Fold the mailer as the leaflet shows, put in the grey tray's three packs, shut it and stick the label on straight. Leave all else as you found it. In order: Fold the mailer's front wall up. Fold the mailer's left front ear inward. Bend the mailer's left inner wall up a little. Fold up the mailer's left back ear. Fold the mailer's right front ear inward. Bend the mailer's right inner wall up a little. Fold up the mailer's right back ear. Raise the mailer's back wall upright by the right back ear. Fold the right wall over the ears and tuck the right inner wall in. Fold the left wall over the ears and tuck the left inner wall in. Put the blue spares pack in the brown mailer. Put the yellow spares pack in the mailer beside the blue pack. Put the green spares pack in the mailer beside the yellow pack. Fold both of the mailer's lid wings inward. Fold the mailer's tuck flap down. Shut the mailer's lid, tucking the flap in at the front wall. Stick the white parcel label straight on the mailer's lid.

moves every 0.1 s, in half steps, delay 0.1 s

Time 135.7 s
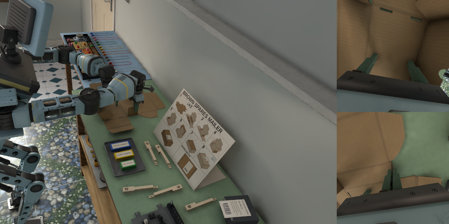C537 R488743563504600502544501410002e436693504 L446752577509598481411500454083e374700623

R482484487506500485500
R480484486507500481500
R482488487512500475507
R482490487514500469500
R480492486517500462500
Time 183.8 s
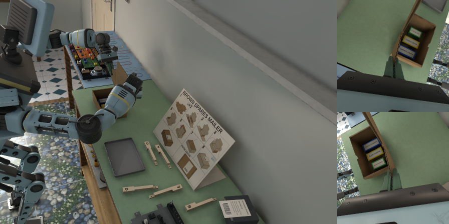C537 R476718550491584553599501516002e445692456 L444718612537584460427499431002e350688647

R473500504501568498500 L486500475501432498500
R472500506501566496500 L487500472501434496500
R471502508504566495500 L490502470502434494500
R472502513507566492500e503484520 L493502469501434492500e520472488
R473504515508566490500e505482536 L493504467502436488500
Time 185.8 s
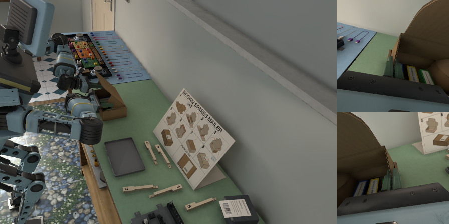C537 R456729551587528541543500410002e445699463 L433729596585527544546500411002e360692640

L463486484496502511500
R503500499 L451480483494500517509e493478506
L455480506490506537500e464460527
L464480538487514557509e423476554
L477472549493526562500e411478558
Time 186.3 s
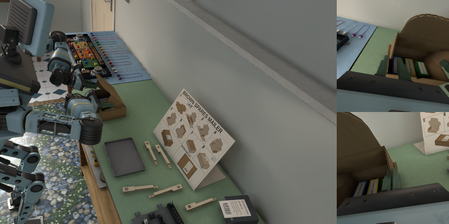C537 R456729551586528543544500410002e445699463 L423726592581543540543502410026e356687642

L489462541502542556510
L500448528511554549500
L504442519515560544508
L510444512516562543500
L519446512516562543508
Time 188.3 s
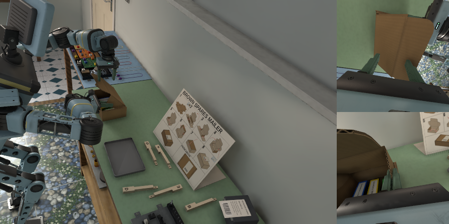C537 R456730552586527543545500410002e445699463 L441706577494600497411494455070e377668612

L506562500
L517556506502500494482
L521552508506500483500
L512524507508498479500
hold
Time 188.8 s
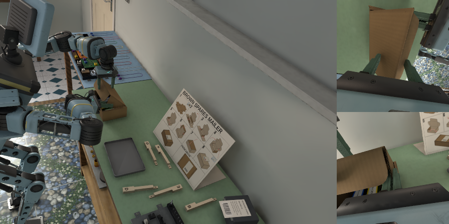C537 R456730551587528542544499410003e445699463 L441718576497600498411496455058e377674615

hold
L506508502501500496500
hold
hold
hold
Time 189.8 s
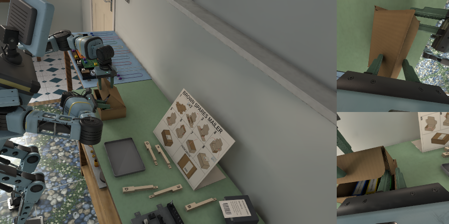C537 R450728548584535541544499410023e445699463 L442718576502600501410502455054e376674616

R508484452466484543511e493454414
R524494460463472539500e486464403
R526500476466458532511
R523506492470446523500
R520506499475438516511 L503506503
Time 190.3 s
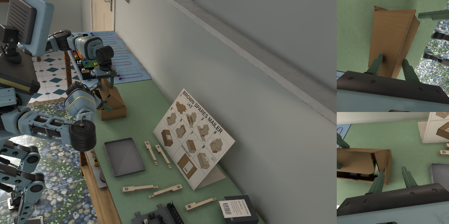C537 R452725539557570543566491426047e443688444 L442719576503600501411503455054e376674616

R518508503477434515500
R519510505478434513512
R518512509478434513500
R517512513478434513500
R516514521483432511503
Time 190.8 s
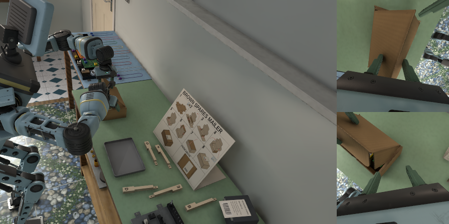C537 R457727540519585550597491478070e441686436 L442719576503600501411503455054e376674616

R516518530490430509504
R514522537495428509500
R510526540496432509500e515518572
R506530530498454506500
R502534516499480502500
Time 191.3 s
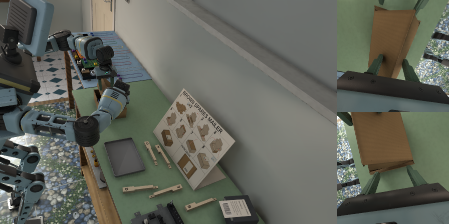C537 R461732549482588543592500539074e445690452 L442719576503600501411503455054e376674616

R502534507500494500500
R500534504
R499534504
hold
hold
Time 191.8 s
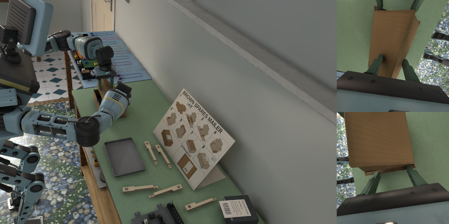C537 R461736550481588544590497543073e445693455 L442719576503600501411503455054e377674616

L502514505505502487497
L500526506512506475496e479492533
L496534505515506467500
L494536504516502465500
L497540503514500469500
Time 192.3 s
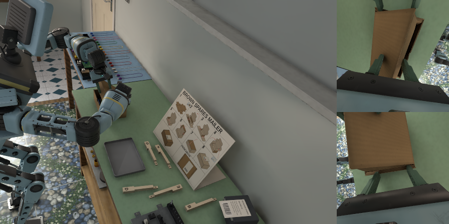C537 R461736550481588545590497543073e445693455 L440723576522597510412524459050e373673622

L499540504510500478506
L497534503504500495500
L497524501496500509505
L496514500490498520500
L494510500487498527504
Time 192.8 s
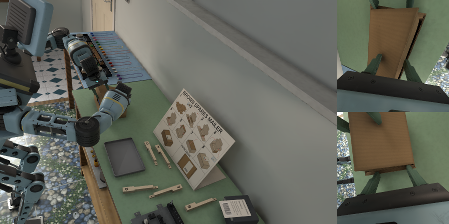C537 R461736550481588545590497543073e445693455 L438730575530594514414533461061e371675625

L488512498486500531500
L482516495486500531493
L479522492491500524500
L479528492494500517491
L487528495492500514500e503510499
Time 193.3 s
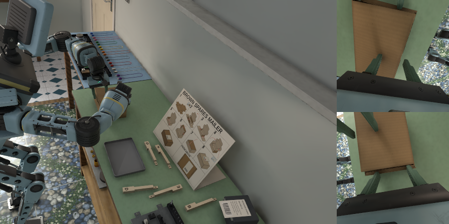C537 R461736550481588545590497543073e445693454 L434733573508600504410509458053e373679623

L492526499492500514500e506514496
L498516499496500511500e504510495
L500510500
hold
hold
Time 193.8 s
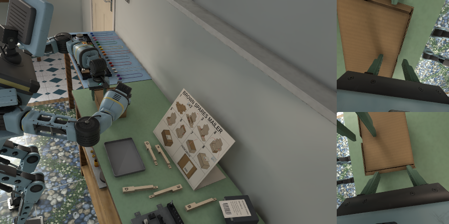C537 R461736550481588545590497543073e445693455 L432736573501600500409501458053e374681622

R496496488490506492497 L500480504
R498464471488514480494 L498452510497500501507
R515442456489518472500e491448456 L492436538494498493500
R536444441493518469494e488452453 L483440566490498488513e447480565
R567466421493516469500e482472440 L483454590484498485500e429488580
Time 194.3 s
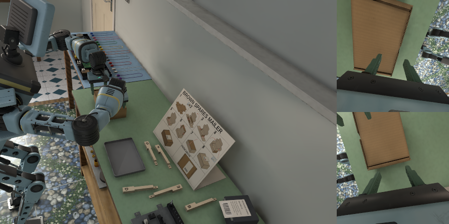C537 R463728543499592540593486534062e444686450 L431727578504600497409502458066e371678625

R593482403491516467494e479486432 L484462597482500485508
R604492392492516465500e477494431 L483468599482500485500
R606488393492516465495 L482468596484498485504
R605486395492516465500 L484474580488498487500
R605488395492516465494 L490482558491500490500
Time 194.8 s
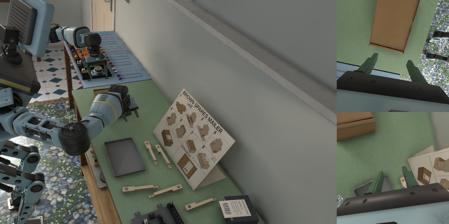C537 R488723517533589531589459523050e439682432 L426716603518597483411509456080e351678645

R606490393492518465500e476506452 L497490531495500496500
R604490392492518465494e475504458
R602488396494516466500e479506466
R596490402494514466500e483510472
R578492421494512472500
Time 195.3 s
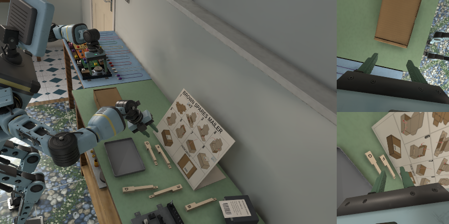C537 R516720488563575518574434513038e433684420 L425714609521596480411510456080e345679649

R556494442495510479500
R530496471
R510498491500502496497
hold
hold
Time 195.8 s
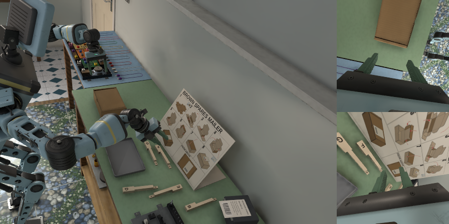C537 R526718478574567512566425511035e431686417 L425714609521596480411510456080e345679649

R499502502
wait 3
B500499500
B500496500
B500493500
B500489500
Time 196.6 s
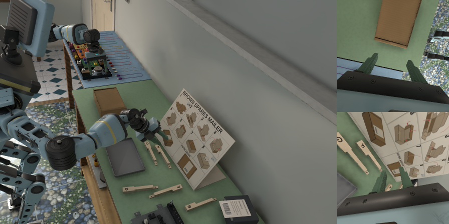C537 R526718477574567512566425511035e431686417 L425715608521596480411510456080e345679649

L500500500 B500485500
B500481500
B500478500
B500475500
B500472500
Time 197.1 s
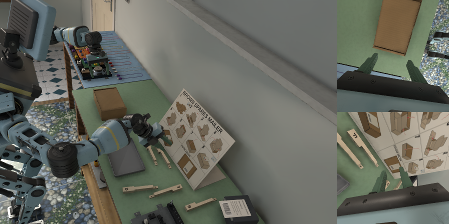C537 R530718469574567512566425511035e435686409 L430715600521596480411510456080e349679641

B500469500
B500467500
B500465500
B500464500
B500463500
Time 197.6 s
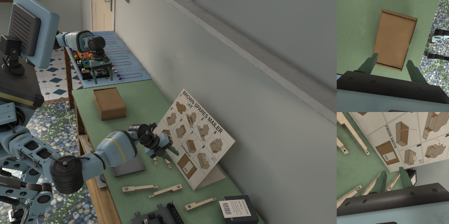C537 R538718453574567512566425511035e443686394 L438715584521596480411510456080e357679626

B500462500
B500461500
B500461500
B500461500
B500462500
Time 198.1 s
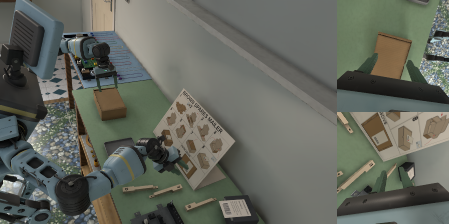C537 R548719435574567512566425511035e452686376 L447715565521596480411510456080e366679608

B500463500
B500464500
B500466500
B500469500
B500471500
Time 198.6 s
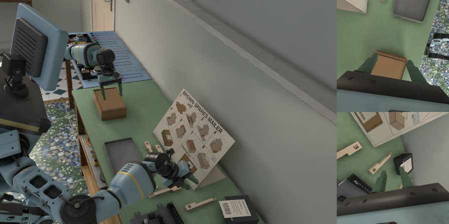C537 R557719417574567512566425511035e461686358 L456715548521596480411510456080e375679590

B500474500
B500477500
B500480500
B500483500
B500487500
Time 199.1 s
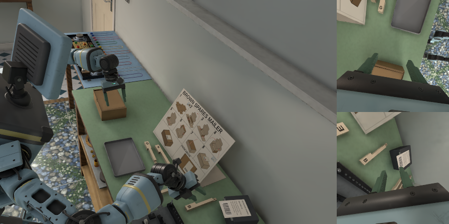C537 R562719406574567512566425511035e467686346 L462715537521596480411510456080e381679578

B500491500
B500495500
hold
hold
R523518502502500488500
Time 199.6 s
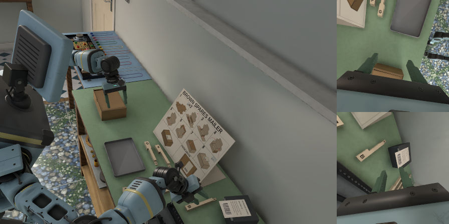C537 R564719403574567512566425511035e469686342 L463715534521596480411510456080e383679574

R547538501505500476497
R562554500506500468500
R564552501507500466497
R558544505505500470500
R552532505505500476497
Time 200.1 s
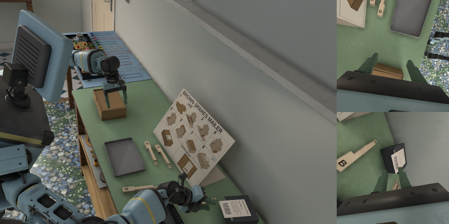C537 R577729403587547514547412508029e471693345 L463715534521596480411510456080e383679574

R544520504503500486500
R537512504501500492497
R532506506
R528506506501502496500
R516502504
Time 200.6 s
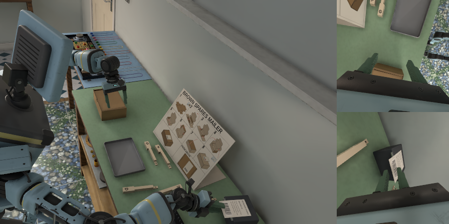C537 R588733405591538515538408506023e475699353 L463715534521596480411510456080e383679574

R506502502500500500500
hold
R501500498500500500497
hold
hold
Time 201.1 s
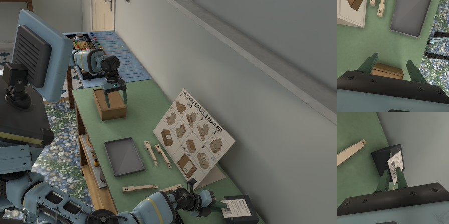C537 R589734405591538515537407506020e476699355 L463715534521596480411510456080e383679574

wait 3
R500500500500500500496
hold
R500500500500500500496
R500500500500500500496
hold
R500500500500500500497
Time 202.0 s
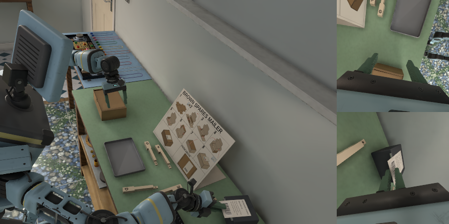C537 R589734405592538515537407506012e476699355 L463715534521596480411510456080e383679574

hold
R500500500500500500497
hold
R500500500500500500497
hold
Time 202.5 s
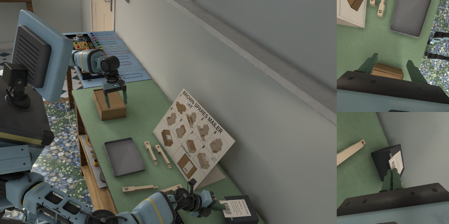C537 R589733405592537515537407506003e476699355 L463715534521596480411510456080e383679574

hold
R494508500
R486496497
R472482496
R453468493e483474461
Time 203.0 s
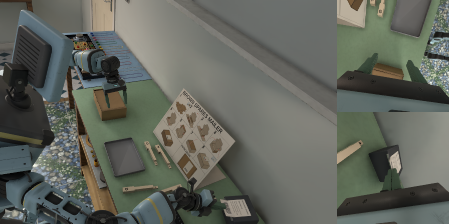C537 R589732405592536515536407506000e476699354 L463715534521596480411510456080e383679574

R446456490
R440458490
R428458492500498500500
R413458499500494500500
R396466507500488500500
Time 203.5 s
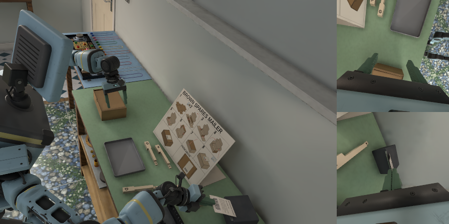C537 R574722403592537515537407506000e469694341 L463715534521596480411510456080e383679574

R383482521500482500500
R379492531500478500500
R380496533500476500500
R396496531500478500500
R420498525500482500500
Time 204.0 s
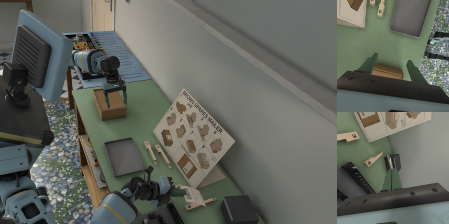C537 R543717408588537529535407512000e455692326 L463715534521596480411510456080e383679574

R449498515500488500500
R478500507
hold
hold
hold
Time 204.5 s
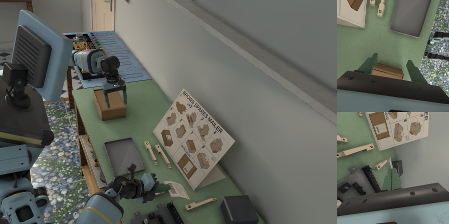C537 R531716411585537537534407515000e450692323 L463715534521596480411510456080e383679574

hold
B500503500
B500507499
B500511499
B500515499
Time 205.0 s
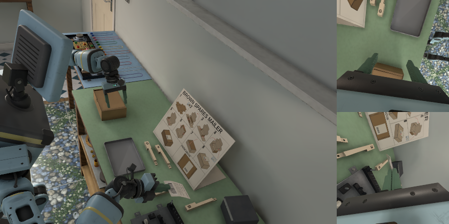C537 R531717412585537537534407515000e450692324 L463715535521596480411510456080e383679575

B500519499
B500522498
B499524498
B499527498
B500530498
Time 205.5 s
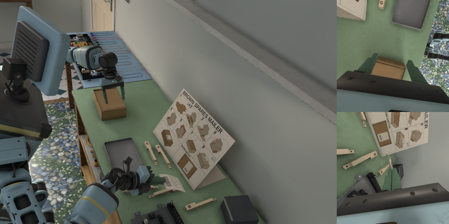C537 R526716420585537537534407515000e444692332 L458715543521596480411510456080e379679584

B500533498
B500534497
B500536497
B499537497
B499538497
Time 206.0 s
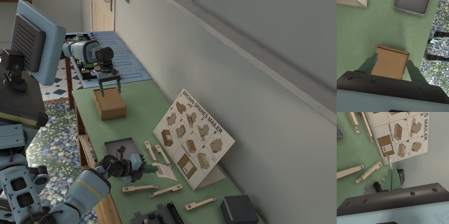C537 R518716434586537536534407514000e435692347 L451715558521596479410510457080e372679600

B500539497
B500540497
B500539497
B499538497
B499538497
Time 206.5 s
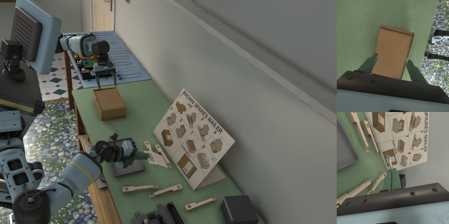C537 R508716451586537535534407514000e424692365 L443715576520596479410510458080e364679618

B500537497
B500535498
B500533498
B500531498
B499528497
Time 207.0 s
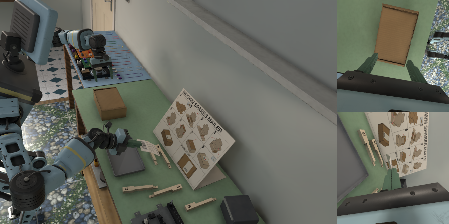C537 R499716467586537534535407514000e415692381 L435715592520596479409510459080e357679635

B499525498
B500522498
B500519499
B500516499
B500512499
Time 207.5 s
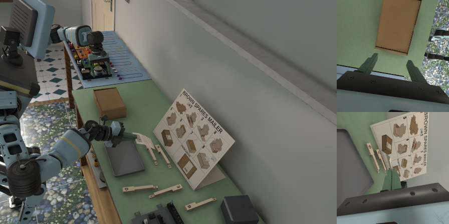C537 R493716478587537533535407514000e408692392 L430715603520596479409510460080e352679647

B500508499
B500505500
hold
hold
hold
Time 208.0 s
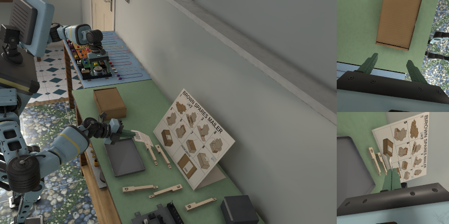C537 R491716481587537533535407513000e406692396 L429715607520596479409510460080e351679651

R484500535501498498500
R469500574501498496500
R456502609501498496500
R447502626501496496500
R442502634504496495500e590518595
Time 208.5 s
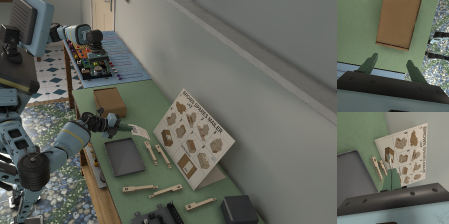C537 R486717495587535534533406513000e415694403 L429715607520596479409510460080e351679651

R440502633505496493500e588514611
R436500628503498493500
R430502621503498493500
R423504616505498493500e553528640
R419504610505500491500e540528648
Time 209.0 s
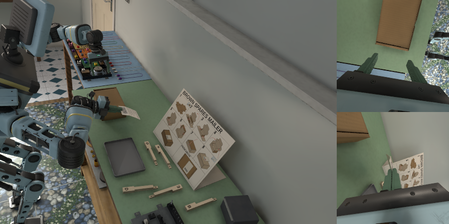C537 R469717529588529538527404512000e436699433 L429715607520596479409510460080e351679651

R417504610504500491500e526526656
R418504608504500491500e508528657
R422504603504500491500e495522648
R431506591504500491500e482520630
R453514561e483518583
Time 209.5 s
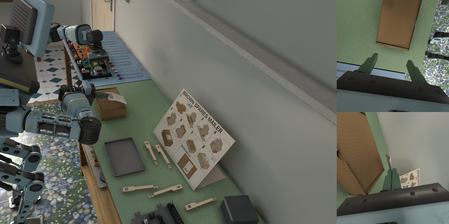C537 R447718558590520539519402508000e441706474 L429715607520596479409510460080e351679651

R476520529e489514539
R493514508
R497506501
hold
hold
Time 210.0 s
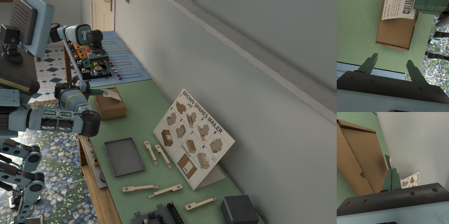C537 R441721567590518539516402507000e439709486 L429715606520596479409510460080e351679651

R501516498 L520512469505500504500
R501534496 L543524437508498507493
R502540494499500508500 L563534409513498511500e593494424
R501536496494500515500 L569538398515498512488e602490402
R498532499492500521500 L574540391515498512500e601492382
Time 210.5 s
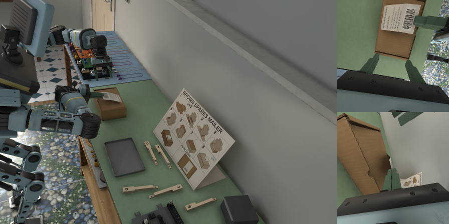C537 R441727567590520539518402508000e438712485 L437719595515598484409507459073e363679641

R498528499490500522513 L570540396515496512488
R498514499492500514500 L551536423512498509500
R500500500498500506500 L530538456507500505497
R497496501 L513550483
R496496500 L504558495
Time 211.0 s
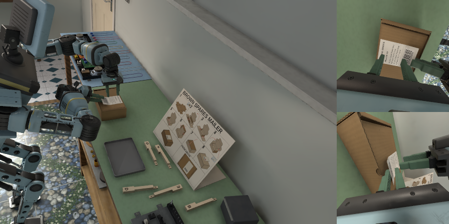C537 R440732566586534537531406514013e438714484 L452729573505600495409503459046e383680614

R478498491499500502500 L500540500
R460496482499500504500 L500516500
R460498480499500504500
R464498488499498504500e505466519
R468500488499500504514e514398535
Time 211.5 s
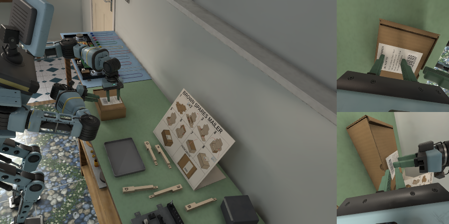C537 R434731563586536537533407514013e437716485 L453735573506600495409504459046e384684614

R489490474491502518500e519386507 L498504499
R507480460481502538527e522408459 L496490499
R513472454477500549500e519420434 L486488492
R512470453476500551510e513418428 L473496487
R509472459479500548500e508440430 L476512491
